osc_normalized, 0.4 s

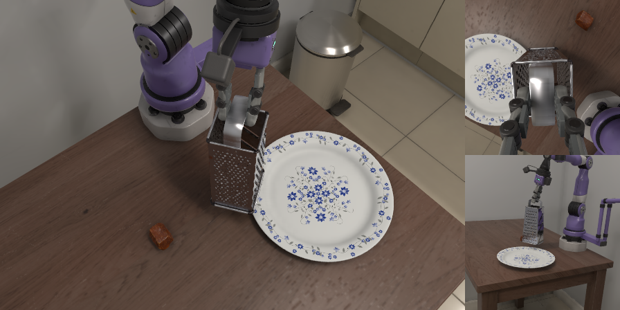R 226 -31 1003, 14 -20 -97, -81 -58 1, 21. Camera 462 -230 1400, -41 33 -85, 64 77 -1

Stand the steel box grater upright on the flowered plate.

[0.329, 0.433, -0.044, 0.003, -0.001, 0.432, 1.00]
